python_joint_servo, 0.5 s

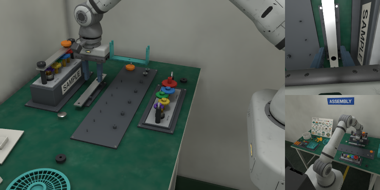R joints 12 52 80 0 49 79, 685 -137 49, -1 0 -100, 100 -3 -1, 38. Torso joints 511. Base. Camera 307 709 568, 19 -82 -54, -97 -25 3
arm.servo_j([0.216, 0.908, 1.390, -0.001, 0.848, 1.387])
arm.gripper.move(0.038)
torso.move(0.511)
base.move(0.000, 0.000, 0.000)

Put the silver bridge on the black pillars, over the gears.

arm.servo_j([0.216, 0.923, 1.391, -0.002, 0.827, 1.387])
